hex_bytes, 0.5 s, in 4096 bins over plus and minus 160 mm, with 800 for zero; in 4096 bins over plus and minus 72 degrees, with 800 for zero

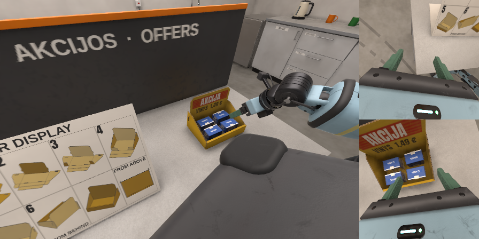R 251 380 454, -26 81 52, 89 0 45, 90. L -466 320 -164, -13 82 55, 97 0 23, 79. Base. Head -44 43. Camera 1312, 0 68 73, 100 0 0

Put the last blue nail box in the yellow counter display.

8248AE69A80080080017B800800800800800800485800800800800800
